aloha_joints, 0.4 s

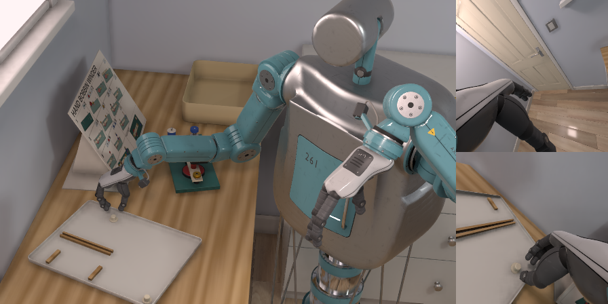R joints 0 24 18 106 3 -76 38, 404 -498 45, 1 0 -100, 67 -75 1, 23, tips 15 28 124, 24 66 125, 7 66 126. L joints 107 56 -51 116 84 -111 54, 426 267 504, 0 0 -100, -100 0 0, 96, tips 15 12 123, 21 -106 124, 4 -106 125. Torso joints 343. Base. Camera 1133 766 1188, -56 -62 -55, -76 65 5
[1.859, 0.969, -0.898, 2.018, 1.458, -1.934, 0.943, 1.00, 0.015, 0.012, 0.123, 0.021, -0.106, 0.124, 0.004, -0.106, 0.125, -0.008, 0.414, 0.319, 1.846, 0.049, -1.323, 0.665, 0.24, 0.015, 0.028, 0.124, 0.024, 0.066, 0.125, 0.007, 0.066, 0.126, 0.343, 0.000, 0.000, 0.000]

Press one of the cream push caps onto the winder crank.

[1.860, 0.969, -0.898, 2.019, 1.459, -1.935, 0.944, 1.00, 0.015, 0.012, 0.123, 0.021, -0.106, 0.124, 0.004, -0.106, 0.125, 0.013, 0.391, 0.279, 1.782, 0.009, -1.273, 0.676, 0.24, 0.015, 0.028, 0.124, 0.024, 0.066, 0.125, 0.006, 0.066, 0.126, 0.343, 0.000, 0.000, 0.000]
